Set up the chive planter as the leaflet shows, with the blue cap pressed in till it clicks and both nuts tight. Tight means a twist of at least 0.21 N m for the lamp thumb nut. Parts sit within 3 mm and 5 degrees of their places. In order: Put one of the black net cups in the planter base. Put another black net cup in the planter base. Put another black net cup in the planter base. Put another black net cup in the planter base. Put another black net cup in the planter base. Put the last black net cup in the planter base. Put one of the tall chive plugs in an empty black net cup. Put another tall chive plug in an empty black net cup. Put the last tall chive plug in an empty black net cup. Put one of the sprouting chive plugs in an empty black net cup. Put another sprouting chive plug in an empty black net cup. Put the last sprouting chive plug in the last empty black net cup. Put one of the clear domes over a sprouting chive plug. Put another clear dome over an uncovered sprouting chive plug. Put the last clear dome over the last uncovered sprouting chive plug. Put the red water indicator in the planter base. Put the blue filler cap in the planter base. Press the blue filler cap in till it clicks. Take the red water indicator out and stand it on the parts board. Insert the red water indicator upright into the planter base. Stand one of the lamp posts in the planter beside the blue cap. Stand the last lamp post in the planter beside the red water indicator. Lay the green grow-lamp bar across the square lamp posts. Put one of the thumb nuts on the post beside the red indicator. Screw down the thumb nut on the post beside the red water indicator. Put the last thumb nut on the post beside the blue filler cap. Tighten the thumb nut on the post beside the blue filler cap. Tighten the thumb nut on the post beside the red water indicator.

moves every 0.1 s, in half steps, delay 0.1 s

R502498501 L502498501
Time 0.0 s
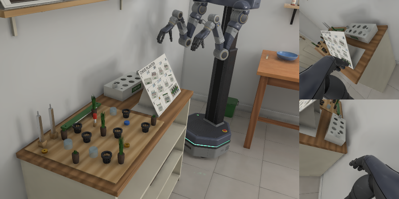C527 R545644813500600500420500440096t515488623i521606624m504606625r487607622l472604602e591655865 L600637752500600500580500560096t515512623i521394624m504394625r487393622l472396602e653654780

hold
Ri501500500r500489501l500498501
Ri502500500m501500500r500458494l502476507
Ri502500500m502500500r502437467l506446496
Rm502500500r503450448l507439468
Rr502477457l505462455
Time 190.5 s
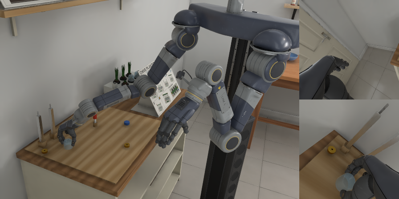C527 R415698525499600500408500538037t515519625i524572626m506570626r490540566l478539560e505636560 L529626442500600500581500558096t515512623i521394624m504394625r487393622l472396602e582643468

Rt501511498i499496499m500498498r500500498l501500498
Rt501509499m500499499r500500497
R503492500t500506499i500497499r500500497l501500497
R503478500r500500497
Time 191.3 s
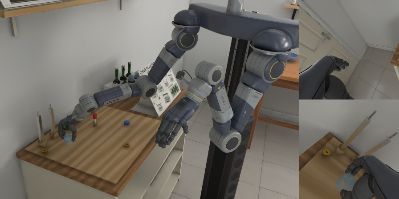C527 R416689529499600500411499546036t515521625i524572625m506570625r490541561l479539555e507637563 L529627442500600500581500558096t515512623i521394624m504394625r487393622l472396602e582643468

R535452589501534498500t501508499m500497499r500501498l500501498e522514528
R538460595501536498500e524514529
R537468597500536500500r499501498
R538472598500536500500i500495499l500501499
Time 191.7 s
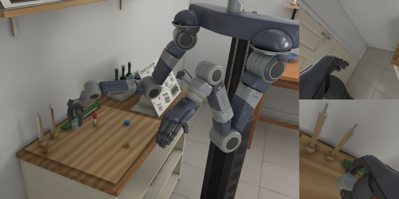C527 R423679549499600500426500568035t515521625i523572626m506570625r490542559l479541553e514641568 L529626442500600500581500558096t515512623i521394624m504394625r487393622l472396602e582643468

R540474599501536498500m500496499
R539478601501536498500
R539480601500536500500
R539482601500534500500
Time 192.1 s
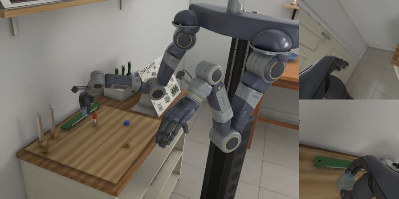C527 R432674571499600499447500585035t515521625i524572626m506570625r490542558l478542553e520644571 L529626442500600500581500558096t515512623i521394624m504394625r487393622l472396602e582643468

R537482600503534500500
R538484598501536498500
R540486599500536500500
R539488601500536500500e503498520
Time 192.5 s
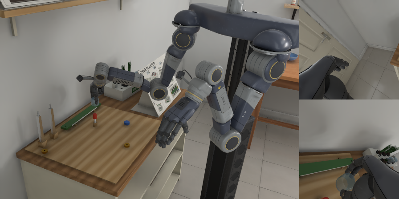C527 R440671593499600499472500596035t515521625i524572626m506570625r490542558l478542553e523644574 L529626442500600500581500558096t515512623i521394624m504394625r487393622l472396602e582643468

R539488601501536498500e498494523
R539490601501534498500
R540492599502534501500
R540492599502536501500
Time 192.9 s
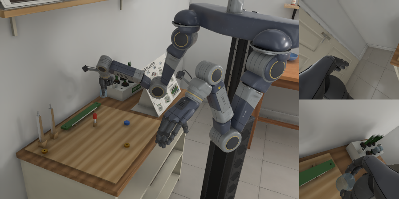C527 R448669616500600500499500600035t515521625i524572626m506570625r490542558l478542553e522643578 L529626442500600500581500558096t515512623i521394624m504394625r487393622l472396602e582643468

R539490601500536500500
R540492599500534500500
R540494599501534498500
R539496601501536498500
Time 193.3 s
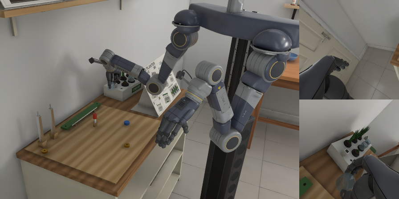C527 R456668638499600500526501597035t515521625i524572626m506570625r490542558l478542553e518640584 L528626442500600500581500558096t515512623i521394624m504394625r487393622l472396602e582643468

R539496601502536501500e479474547
R540496599502534501500
R540496599502534501500
R540500599500534500500
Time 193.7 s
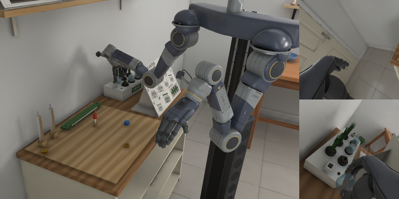C527 R464667661500600500551500586035t515521625i524572626m506570625r490542558l478542553e513633595 L528626442500600500581500558096t515512623i521394624m504394625r487393622l472396602e582643468

R537504593500532500500
R532510576502528501500
R523510551502520501500
R512504521
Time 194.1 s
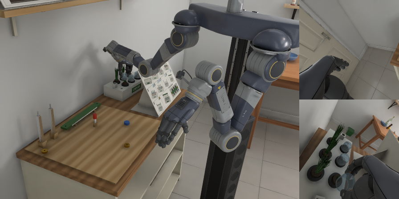C527 R472669680499600499570501572035t515521625i524572626m506570625r490542558l478542553e509624605 L528626442500600500581500558096t515512623i521394624m504394625r487393622l472396602e582643468

hold
hold
hold
hold
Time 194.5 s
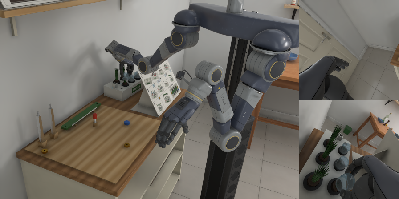C527 R472669681499600500571501571035t515521625i524572626m506570625r490542558l478542553e509624605 L529627442500600500581500558096t515512623i521394624m504394625r487393622l472396602e582643468

R500520503
R499540502
R500542500
R500532500
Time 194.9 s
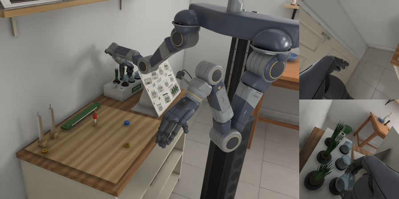C527 R472675682500600500571500571035t515521625i524572626m506570625r490542558l478542553e508623606 L529626442500600500581500558096t515512623i521394624m504394625r487393622l472396602e582643468

R503516500
hold
hold
R503498500
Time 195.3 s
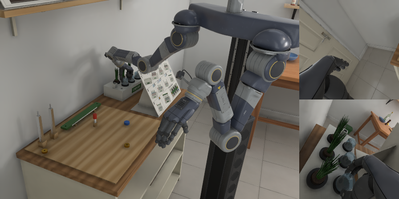C527 R471679682499600500571500571035t515521625i524572626m506570625r490542558l478542553e508623606 L529626442500600500581500558096t515512623i521394624m504394625r487393622l472396602e582643468

hold
Rt501506499i499497499m500498500
Rt500502500i500499500m500499500
R504496498t500499500i500501500m500501500
R504494498t500498500i500502500m500502500
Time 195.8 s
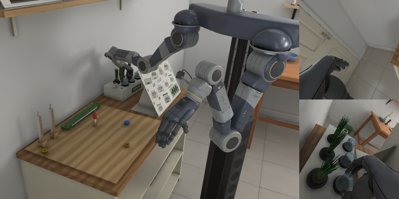C527 R471679682499600500571500571036t515520625i524572626m506571626r490542558l478542553e508623606 L528626442500600500581500558096t515512623i521394624m504394625r487393622l472396602e582643468

R503492500t500497500i500503500m500503500
R503484500t500496500i500504500m500504500
R503474500t500495500i500506500m500507500r500500502l500499502
R503460500500502500500i500504500r500500504l501497503
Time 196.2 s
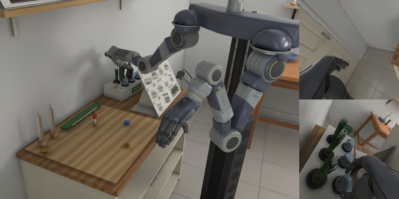C527 R471676682499600500571500571044t515517625i524576626m506575626r490542558l478542553e508623605 L529626442500600500581500558096t515512623i521394624m504394625r487393622l472396602e582643468

R503450500l501498504
R503466500r500500503l500500502
R504488498r500500502l500500502
Rr500500502l500500502
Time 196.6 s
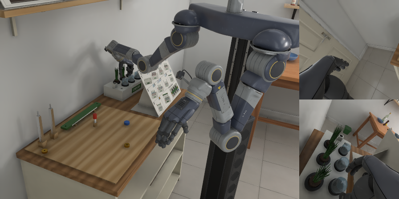C527 R471669682499600500571500570051t514514625i524579626m506579626r490542562l478540556e508623606 L529626442500600500581500558096t515512623i521394624m504394625r487393622l472396602e582643468

Rr500500502
Rl501500502
Rr500499501
hold
Rr500499501
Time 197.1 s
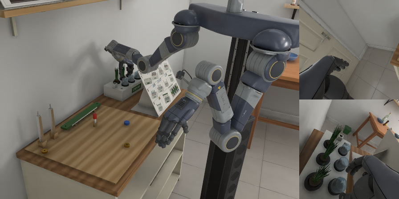C527 R471669681499600500571500570051t515514625i524579626m506579626r490541565l479539559e508623606 L529626442500600500581500558096t515512623i521394624m504394625r487393622l472396602e582643468

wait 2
R498482482500490500500t500509500i500495500m500495500
R492466460500478500500t500511500
R485466435500470500500t500505500i500495500m500494500
R479472419500466500500t500504500i500494500m500494500
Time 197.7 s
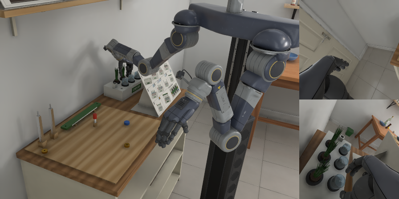C527 R470664676499600500563500578038t515522625i524575626m506575626r490541566l479539559e511629600 L528626442500600500581500558096t515512623i521394624m504394625r487393622l472396602e582643468

R476480412500464500500t501503499i500498499m500498499
R476486412500464500500t501514497i499494499m500494498r500500499l500500499e528536461
R475492411500464500500t501504499i499497500m500497499r500499500l500499500e527530465
R475494411498464499500t501510498i499494499m500494499r500500498l500500498
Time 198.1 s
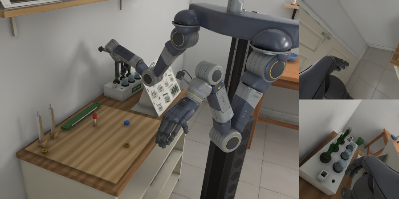C527 R464661656499600501539499592025t515530623i523569625m506569624r490541565l479539559e517638590 L528627442500600500581500558096t515512623i521394624m504394625r487393622l472396602e582643468

R476498409498466499500t499493501i500501500m500501501r500500501l500500501
R476500409500466500500
R476502409500464500500i501503501
R473502410499464502500t500497501
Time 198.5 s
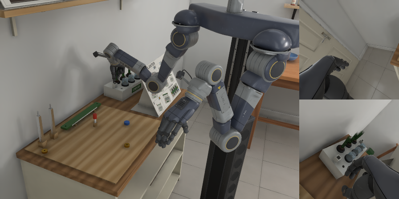C527 R458660636500600501513499599028t515526624i523569625m506569625r490540566l478539560e522642582 L528626442500600500581500558096t515512623i521394624m504394625r487393622l472396602e582643468

R475504411499464502500
R475506411500464500500
R475508411498464499500
R475510411498464499500
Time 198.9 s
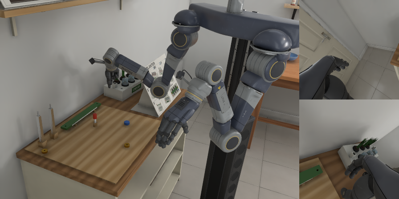C527 R451662616500600501485499599030t515524625i524569625m506569625r490540566l478539560e526645577 L529626442500600500581500558096t515512623i521394624m504394625r487393622l472396602e582643468

R475514411500464500500
R476516412499464502500
R476520412499464502500e512504494
R475524414500464500500
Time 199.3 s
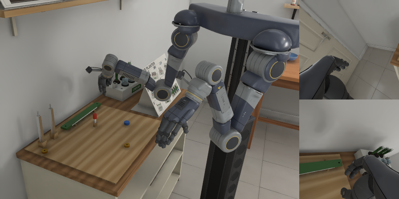C527 R445665596500600500458500591030t515524625i524569625m506569625r490540566l478539560e529646574 L528626442500600500581500558096t515512623i521394624m504394625r487393622l472396602e582643468

R477530418500464500500
R478538423499466502500
R484544442499470502500
R492542463500476500500
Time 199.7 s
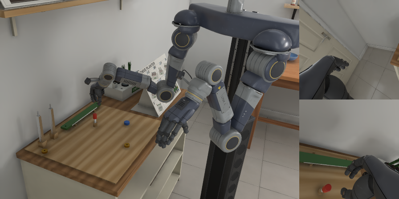C527 R440673578500600501436499577030t515524625i524569625m506569625r490540566l478539560e532647572 L529626442500600500581500558096t515512623i521394624m504394625r487393622l472396602e582643468

R498524482500486500500
R501508496
R502500501499500502500
hold
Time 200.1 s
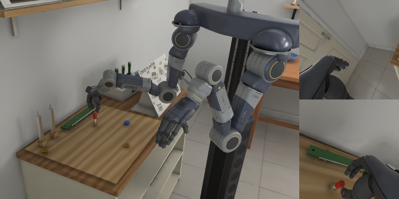C527 R438678575500600501429499570030t515524625i524569625m506569625r490540566l478539560e533647572 L529626442500600500581500558096t515512623i521394624m504394625r487393622l472396602e582643468

R503500500
R502516501
R503534502
R503538502
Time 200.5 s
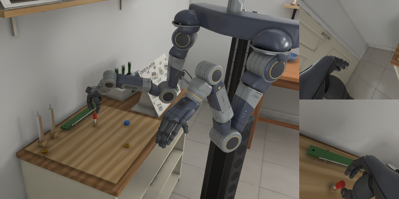C527 R438681575500600500429500571030t515524625i524569625m506569625r490540566l478539560e534648571 L529626442500600500581500558096t515512623i521394624m504394625r487393622l472396602e582643468

R502530501
R503518500
hold
hold
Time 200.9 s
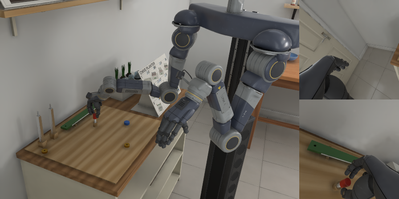C527 R439687575500600500429500571030t515524625i524569625m506569625r490540566l478539560e535648571 L529626442500600500581500558096t515512623i521394624m504394625r487393622l472396602e582643468

hold
Rt500506500i500495500m500495500
hold
Rt500506500i500495500m500495500
Rt500505500i500495500m500495500
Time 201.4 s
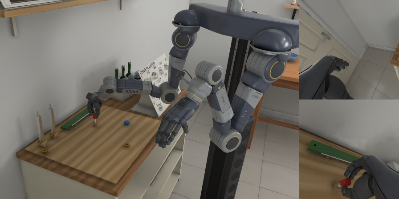C527 R439687575500600500429499571020t515530625i524565625m506564625r490540566l478539560e535648571 L529626442500600500581500558096t515512623i521394624m504394625r487393622l472396602e582643468

Rt500505500i500495500m500495500
Rt500503500i500495500m500495500
Rt500503499i499499500m500499500
Rt501508498i499498499m500498499r500500498l501500498
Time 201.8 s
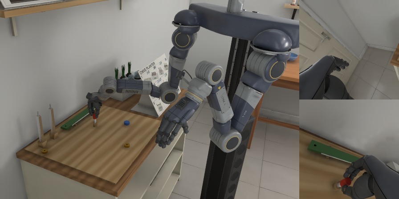C527 R439687575500600500429499571015t515531625i524561626m506561626r490540566l478539560e535648571 L529626442500600500581500558096t515512623i521394624m504394625r487393622l472396602e582643468

Rt501510497i499498499m500498498r500500497
Rt501510497i500495498m500496498l501500497
R502492501m500495498r500500497l501500497
R503480502t500508498r500500497
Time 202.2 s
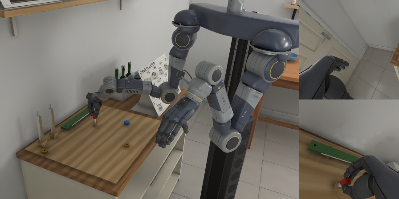C527 R438686575500600500429499571014t515533624i524561625m507562625r490540563l479539557e535648571 L529627442500600500581500558096t515512623i521394624m504394625r487393622l472396602e582643468

R504466501i499495499r500500497l500500498
R503456500r500500497l500500498
R500458500500492500500
R496468502500478500500t501509498i499496499r500501498l500501498
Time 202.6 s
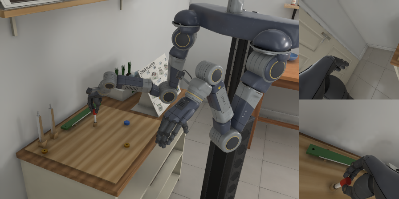C527 R439678575500600500428499569014t515532625i524561626m507561625r490540559l479539554e534647571 L529626442500600500581500558096t515512623i521394624m504394625r487393622l472396602e582643468

R492476504500468500500
R489482505500466500500
R485484507499464502500r500501499l500501499
R483486507499464502500
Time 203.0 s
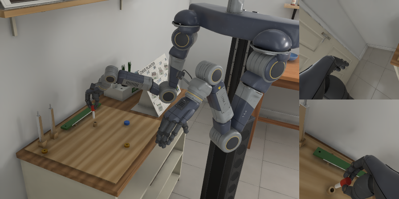C527 R436674576500600500412500548014t515532625i524561626m507561625r490541558l478540553e534647572 L529626442500600500581500558096t515512623i521394624m504394625r487393622l472396602e582643468

R483488507500464500500e489496519
R483490507500464500500
R483492507500466500500
R481492506500466500500
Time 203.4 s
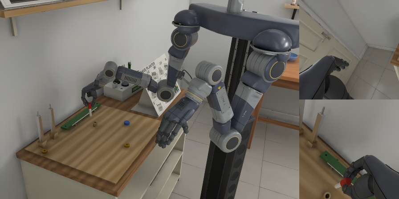C527 R431672578500600500403500523014t515532625i524561626m507561625r490542558l478541552e531646576 L529626442500600500581500558096t515512623i521394624m504394625r487393622l472396602e582643468

R481492506499464502500
R483492507499464502500
R481494509500464500500
R480494508500466500500
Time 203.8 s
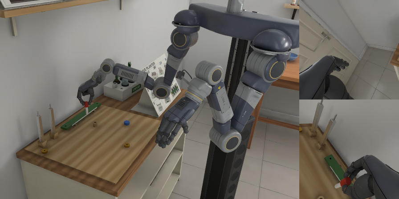C527 R426671579500600500400500495014t515532625i524561626m507561625r490542558l478541552e526644580 L529626442500600500581500558096t515512623i521394624m504394625r487393622l472396602e582643468

R481496506499466502500
R481496506500464500500
R483496507502468501500
R487498505500474503500
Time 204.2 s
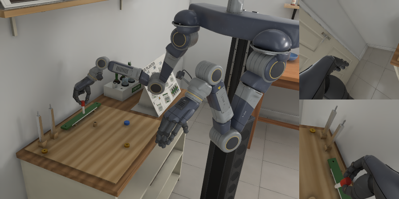C527 R421671581500600500405500469014t515532625i524561626m507561625r490542558l478541552e519640585 L528626442500600500581500558096t515512623i521394624m504394625r487393622l472396602e582643468

R493498503499482502500t502509498r500501500
R499496502
hold
hold
